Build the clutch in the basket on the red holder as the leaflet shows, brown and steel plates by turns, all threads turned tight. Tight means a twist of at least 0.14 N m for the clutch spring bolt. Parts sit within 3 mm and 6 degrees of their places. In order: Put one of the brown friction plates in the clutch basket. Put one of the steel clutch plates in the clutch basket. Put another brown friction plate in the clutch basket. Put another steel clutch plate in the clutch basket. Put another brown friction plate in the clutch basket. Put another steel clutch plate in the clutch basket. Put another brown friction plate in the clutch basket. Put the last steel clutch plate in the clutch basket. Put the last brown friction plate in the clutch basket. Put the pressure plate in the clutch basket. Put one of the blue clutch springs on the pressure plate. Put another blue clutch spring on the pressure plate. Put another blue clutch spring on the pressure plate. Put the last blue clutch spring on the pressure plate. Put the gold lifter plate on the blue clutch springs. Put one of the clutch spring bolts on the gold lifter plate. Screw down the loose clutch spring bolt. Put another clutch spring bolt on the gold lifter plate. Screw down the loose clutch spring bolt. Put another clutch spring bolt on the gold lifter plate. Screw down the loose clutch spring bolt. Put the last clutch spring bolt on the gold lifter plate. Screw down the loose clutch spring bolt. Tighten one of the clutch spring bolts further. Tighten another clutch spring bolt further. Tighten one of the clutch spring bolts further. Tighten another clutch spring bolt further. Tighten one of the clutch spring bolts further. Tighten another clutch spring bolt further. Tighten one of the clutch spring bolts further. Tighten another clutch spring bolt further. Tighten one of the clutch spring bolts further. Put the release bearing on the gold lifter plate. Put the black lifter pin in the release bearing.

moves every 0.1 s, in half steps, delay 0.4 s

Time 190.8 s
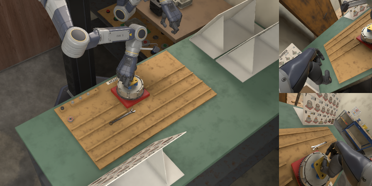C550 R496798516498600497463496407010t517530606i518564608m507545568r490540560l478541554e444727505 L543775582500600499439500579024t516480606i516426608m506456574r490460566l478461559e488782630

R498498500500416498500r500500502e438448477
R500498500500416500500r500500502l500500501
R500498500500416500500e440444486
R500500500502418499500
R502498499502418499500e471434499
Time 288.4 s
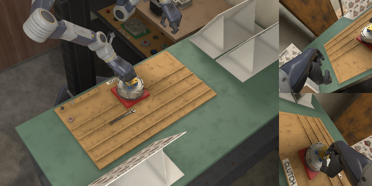C550 R491798523503600499597497475008t518531606i518564608m506544574r490541566l478539560e417696493 L543775582500600500439500579024t516480606i516426608m506456574r490460566l478461559e488782631

R502498500502418500500
R503496505502416499500e522540495
R503498505500416500500e514560491
R499500504500416500500e520568494
R497500503500416502500e544560504
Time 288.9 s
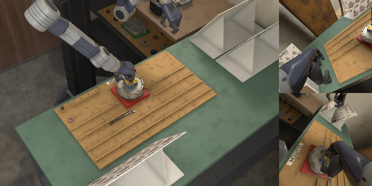C550 R492798522503600501585497552008t518531606i518564608m506544574r490541566l478539560e422688496 L543775582500600500439500579024t516480606i516426608m506456574r490460566l478461559e488783630

R497500503500418502500
R501500506500424500500e561538519
R501498506500452500500
R499498504500484502500
hold
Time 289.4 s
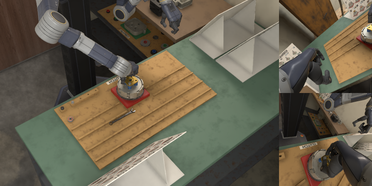C550 R492798523501600503521497598008t518531606i518564608m506544574r490541566l478539560e429702495 L543774582500600500439500579024t516480606i516426608m506456574r490460566l478461559e488782631

hold
R498498501500500500500
hold
Rt500505500i501495500
R498500501
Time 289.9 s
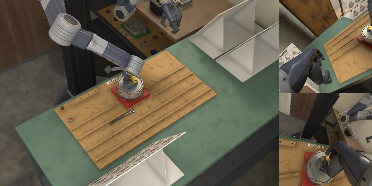C550 R492798523499600503484497599008t518531606i518564608m506544574r490541566l478539560e437706498 L543775582500600500439500579024t516480606i516426608m506456574r490460566l478461559e488782630

R497500503500502500500i500495500
Ri500495500
R498500501500504500500t500496500i500495500
R500500502500510500500i500495500
R500500500500526500500t500500499i500499499
R499498498500548500500t501505498i501497497m500500498r500500499l501500499
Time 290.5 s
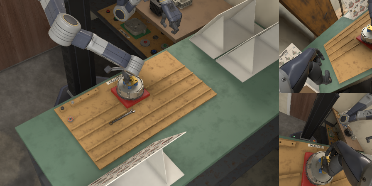C550 R492798523499600503484497599002t518535606i519560608m506544574r490541566l478539560e437706498 L543775582500600500439500579024t516480606i516426608m506456574r490460566l478461559e488782630

R497498497500564498500t501508497i501494496m500500497r500500497l501500497
R497500497500570498500t501508497m500500497
R497500497500570500500t501508497i502492496m500500497r500500497l501500497
R496500499500568500500m500500497r500500497
R496500499500568500500i502491495m500500497l500500498
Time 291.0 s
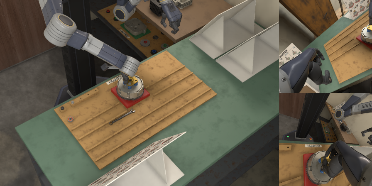C550 R492798524499600503499497600002t517533606i519555608m506543574r490541566l478539560e432705496 L543775582500600499439500579024t516480606i516426608m506456574r490460566l478461559e488782630

R496500501500570500500m500500497r500500497l500500498
R496500501500570500500m500500497l500500498
R495500503500568500500
R495500503500568500500m500500497r500501498l500501498
R497500503500570500500
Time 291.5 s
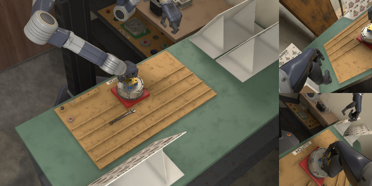C550 R492798523502600503565497576000t518535606i520556608m506544568r490541561l479540555e417699493 L543775582500600500439500579024t516480606i516426608m506456574r490460566l478461559e488782630

R497500505500570500500
R497500505500568500500m500501499r500501498l500501499e553480519
R499500504500568500500e537504509
R497500503500568502500e519528496
R497500505500570502500e507556487
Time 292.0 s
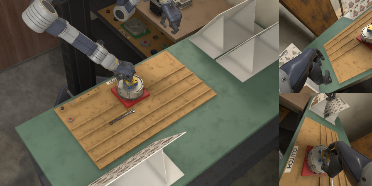C550 R492798522504600501598496519000t517535606i520556608m506544564r490541558l479540552e420688496 L543775582500600500439500579024t516480606i516426608m506456574r490460566l478461559e488782630

R499502506500570502500e502580484
R497502505500568502500e503592488
R497502505500568500500
R499502506500568500500
R499502506500568502500e549554518
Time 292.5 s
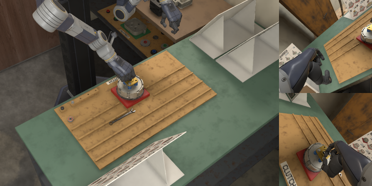C550 R491798522504600499589496454000t517535606i520555608m506545563r490542556l478541551e427691496 L543775582500600500439500579024t516480606i516426608m506456574r490460566l478461559e488782630

R501502506500570502500
R501502506500570500500e546548523
R501502506500568500500e546528523
R501502506500568500500
R503502505500570500500e535534525
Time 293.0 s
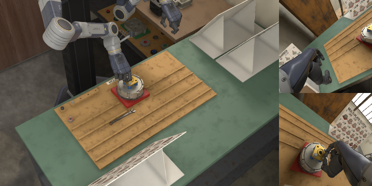C550 R491798522502600497542496409000t518535606i520555608m506545563r490542556l478541551e433711497 L543775582500600500439500579024t516480606i516426608m506456574r490460566l478461559e488782630

R503502505502570500500
R503500505500570500500
R503502505500568500500e522530522
R501502502500568500500e522510518
R501502502500570498500e527488515
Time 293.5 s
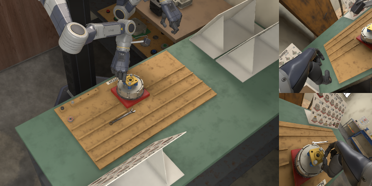C550 R490798523499600496477496403000t518535606i520555608m506545563r490542556l478541551e444721503 L543775582500600500439500579024t516480606i516426608m506456574r490460566l478461559e488782630

R501502502500554498500t502508496r499501500e520480509
R502500500500526500500
hold
hold
R502500500500498498500t502506498i500493496e500490498
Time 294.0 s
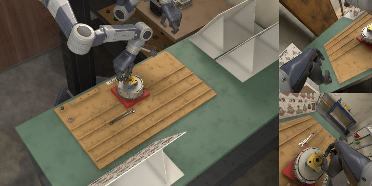C550 R490798523497600498422496437000t517535606i520555608m506545563r490542556l478541551e450725508 L543775582500600499439500579024t516480606i516426608m506456574r490460566l478461559e488782630

R502500500500496498500t501502499i500498499e504484499
R502500500500490498500t500499500i500501500e508476500
R502502500500476500500t500497500i501502500
R500500500500450500500t499496501i500504500
R500500500502428500500t500495501i500505500e494470490
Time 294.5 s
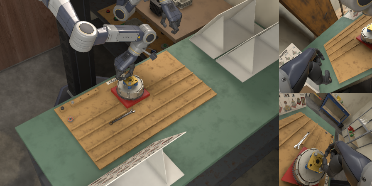C550 R490798524497600498416496446000t518535606i520555608m506545563r490543556l478541551e451723509 L543775582500600499439500579024t516480606i516426608m506456574r490460566l478461559e488782631

R498498500500418500500t500498500i499507499m500499505r500499502l500499501
R498498501500416500500t500499500i498504500m500498507r500498506l501498505
R498500500500416500500i498502500m500499507r500499504l500499504
R499500498500416498500m500500506
R498498500500416498500r500500502l500500502e460458476
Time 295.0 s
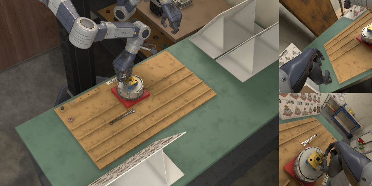C550 R491798523498600498440497420006t518531606i520560608m506545563r490543556l478541551e452716507 L543775582500600500439500579024t516480606i516426608m506456574r490460566l478461559e488782630

R498498500500418500500
R498500500500418500500m500500501r500500502
R498500500500416500500r500500502l501500502e418482466
R498498500500416498500r500500502e397500465
R498498500500418498500r500500502e407490476
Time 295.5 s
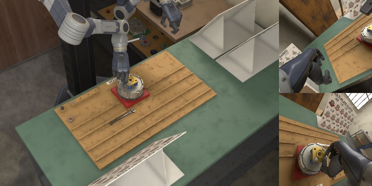C550 R491798523500600497518497402008t518530606i518564608m506543573r490541561l478540556e443707501 L543775582500600500439500579024t516480606i516426608m506456574r490460566l478461559e488782630

R500498500500418498500l500500501e417480484
R502498500500416498500r500499501
R504498499500416498500
R504498499502416500500
R504498499502418500500
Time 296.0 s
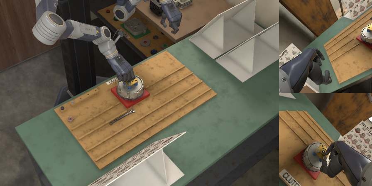C550 R491798522502600498583497445008t518530606i518564608m506543574r490541565l479540559e423701494 L543775582500600500439500579024t516480606i516426608m506456574r490460566l478461559e488782630

R504498499502418499500
R504498499502416499500e533494508
R504496501500416500500e524516502
R501498504500418500500e516542494
R499498504502416500500e516558492
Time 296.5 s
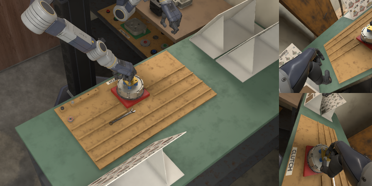C550 R491798523503600500597497522008t518530606i518564608m506543574r490540566l478540559e419689495 L543775582500600500439500579024t516480606i516426608m506456574r490460566l478461559e488782631

R500500502502416500500e518570494
R500500502500418502500e533568502
R499500504500416502500
R498500508500422500500
R500498508500452500500
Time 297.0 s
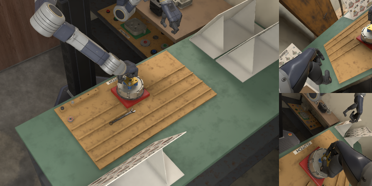C550 R492798523503600503558496582008t518530606i518564608m506543574r490540566l478540559e425695495 L543774582500600500439500579024t516480606i516426608m506456574r490460566l478461559e488782630

hold
hold
R498498501500500500500
Rt500504500i500496500
Rt500505500i500495500
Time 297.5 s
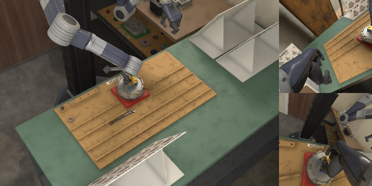C550 R492798523500600504487496599008t518530606i518564608m506543574r490540566l478540559e437706498 L543775582500600500439500579024t516480606i516426608m506456574r490460566l478461559e488782630

R500500502500502500500i500495500
Ri501495500
R498500501500502500500t500497500i501495500
R498500501500508500500i501495500
R498500501500516500500t500499500i500499499
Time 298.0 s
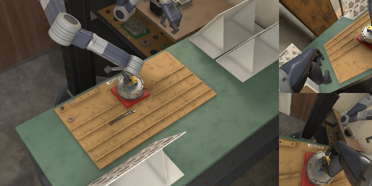C550 R492798524500600504483496599004t518533606i518561608m506543574r490540566l478540559e437706498 L543775582500600500439500579024t516480606i516426608m506456574r490460566l478461559e488782630

R498498500500536500500t500504498i500497497m500500499r500500499l501500499
R499498496500558500500t501507497i501495496m500500497r500500497l501500497
R499498498500568500500t501508496i502492495
R499500498498570500500m500500497r500500497l501500497
R496500499500570500500t500507497i501491495m500500497r500500497
